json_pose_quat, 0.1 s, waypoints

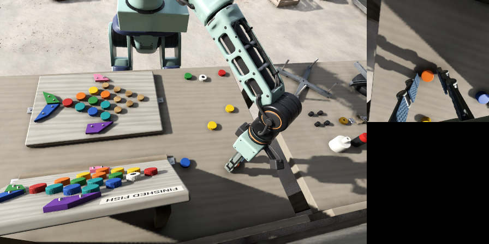R 640 261 26, -1 1 -100, 55 -84 -1, 48. Base. Camera 868 -23 639, -53 18 -83, 14 98 13
{"arm": {"position": [0.640, 0.261, 0.026], "rotation": [0.004, -0.958, -0.286, 0.003], "gripper": 0.048}, "base": [0.000, 0.000, 0.000]}

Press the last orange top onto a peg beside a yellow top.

{"arm": {"position": [0.640, 0.262, 0.027], "rotation": [0.006, -0.958, -0.286, 0.001]}}
